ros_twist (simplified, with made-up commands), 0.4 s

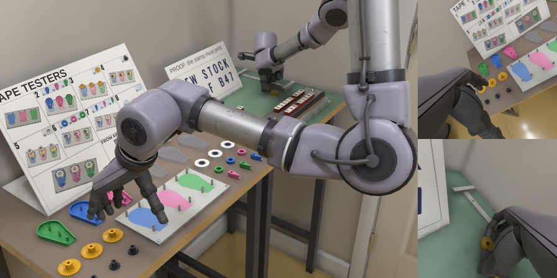R 336 -591 0, 0 0 -100, 3 -100 0, 12, tips 15 26 109, 22 63 110, 5 44 74, -11 40 66, -27 38 60. L 338 334 167, -19 1 -98, -96 21 19, 96, tips 15 12 123, 26 -105 124, 5 -106 125, -16 -106 122, -40 -102 103. Base. Camera -23 907 708, 31 -80 -51, -94 -35 -2

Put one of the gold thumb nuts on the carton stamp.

right_twist: {linear: {x: 0.000, y: 0.000, z: 0.036}, angular: {x: 0.00, y: 0.00, z: 0.00}}
right_gripper: {position: 0.000}
right_thumb: {thumb_x: 0.002, thumb_y: 0.011, thumb_z: -0.005}
right_index: {index_x: -0.001, index_y: -0.007, index_z: -0.006}
right_middle: {middle_x: 0.000, middle_y: 0.001, middle_z: -0.008}
right_ring: {ring_x: 0.000, ring_y: 0.000, ring_z: -0.008}
right_little: {little_x: 0.001, little_y: -0.001, little_z: -0.007}
left_twist: {linear: {x: 0.000, y: 0.000, z: 0.000}, angular: {x: 0.00, y: 0.00, z: 0.00}}
left_gripper: {position: 0.096}
left_thumb: {thumb_x: 0.000, thumb_y: 0.000, thumb_z: 0.000}
left_index: {index_x: 0.000, index_y: 0.000, index_z: 0.000}
left_middle: {middle_x: 0.000, middle_y: 0.000, middle_z: 0.000}
left_ring: {ring_x: 0.000, ring_y: 0.000, ring_z: 0.000}
left_little: {little_x: 0.000, little_y: 0.000, little_z: 0.000}
cmd_vel: {linear: {x: 0.000, y: 0.000}, angular: {z: 0.000}}
